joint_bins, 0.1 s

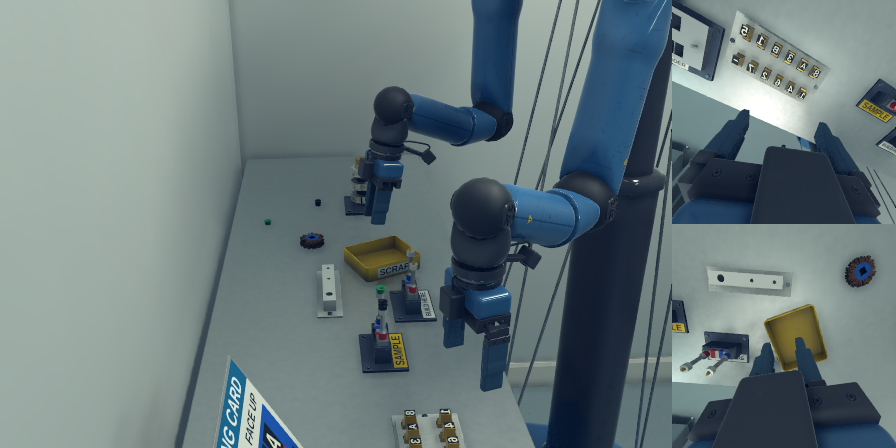R joints -22 -9 123 -4 -105 24, 379 -109 132, 16 0 -99, -5 -100 0, 32. L joints 29 13 101 0 -114 -29, 451 420 149, 0 0 -100, 0 -100 0, 94. Torso joints 841. Base. Camera 886 1144 735, -29 -86 -42, -94 33 -2

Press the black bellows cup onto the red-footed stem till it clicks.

143 124 129 127 132 126 88 128 128 128 128 128 128 255 128 128 128 128
